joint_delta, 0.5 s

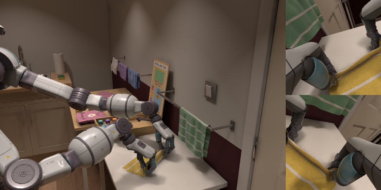R joints 69 35 -52 92 19 -83 75, 838 -220 834, 6 6 -100, 85 -52 2, 0, tips 19 47 153, 31 62 155, 6 63 154. L joints 84 4 -48 43 61 -56 -24, 950 -86 836, -3 -8 -100, -68 74 -4, 0, tips 19 -50 153, 26 -66 155, 6 -63 154. Torso joints 476. Base. Camera 693 -1215 1543, 12 94 -31, 99 -13 -1

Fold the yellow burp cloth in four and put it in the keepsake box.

R500500500496499505498500t506528489i498480491m501491496 L502496500492498505496500t506472488i503521491m501509496 B500500500
